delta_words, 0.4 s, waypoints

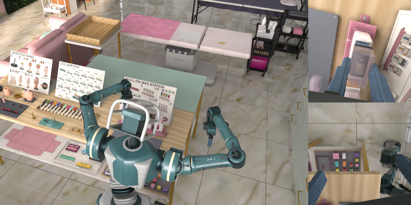R 379 1225 1174, 2 100 0, -9 0 -100, 110. L -156 1306 1533, -1 100 0, 32 0 95, 30. Base. Camera 1466, 2 63 77, 100 -4 0

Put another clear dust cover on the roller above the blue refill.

R right 0 L right 0 tipaway 0 open 11 B500500500
